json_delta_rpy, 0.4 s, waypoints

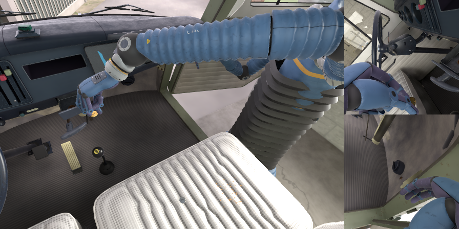R 664 -82 -6, 0 0 -100, 100 0 0, 116, tips 15 -27 139, 23 111 142, 6 111 142, -11 111 137. L 851 720 282, 12 12 -99, -69 -70 -17, 3, tips 17 -29 144, 15 -60 142, 7 -35 75, -9 -33 63. Camera 552 1073 752, 10 -66 -74, -96 -25 9

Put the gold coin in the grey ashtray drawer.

{"right": {"position": {"x": 0.3, "y": 0.2, "z": -0.3}, "rotation": {"roll": 0.1, "pitch": -0.1, "yaw": 0.0}}, "left": {"position": {"x": 134.9, "y": -61.5, "z": 1.0}, "rotation": {"roll": -0.1, "pitch": -0.4, "yaw": -20.1}, "grip": 0.00, "thumb": {"thumb_x": -1.0, "thumb_y": -4.5, "thumb_z": -0.1}, "index": {"index_x": -0.2, "index_y": 5.2, "index_z": -2.0}, "middle": {"middle_x": 0.1, "middle_y": -0.1, "middle_z": -2.3}, "ring": {"ring_x": 0.0, "ring_y": 0.0, "ring_z": -0.1}}}
